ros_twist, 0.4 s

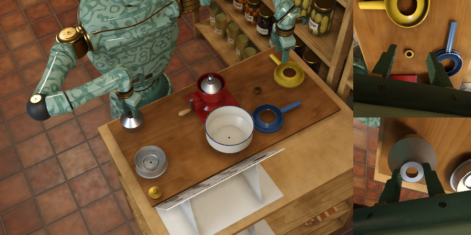R 374 -150 120, 0 -1 -100, 85 53 -1, 37. L 468 462 195, 0 1 -100, 98 -22 0, 52. Base. Camera 1457 -351 1533, -56 20 -81, 44 89 -8

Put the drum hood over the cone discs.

right_twist: {linear: {x: 0.020, y: 0.182, z: 0.180}, angular: {x: 0.02, y: -0.01, z: 0.00}}
right_gripper: {position: 0.027}
left_twist: {linear: {x: 0.000, y: 0.000, z: 0.000}, angular: {x: 0.00, y: 0.00, z: 0.00}}
left_gripper: {position: 0.052}
cmd_vel: {linear: {x: 0.000, y: 0.000}, angular: {z: 0.000}}
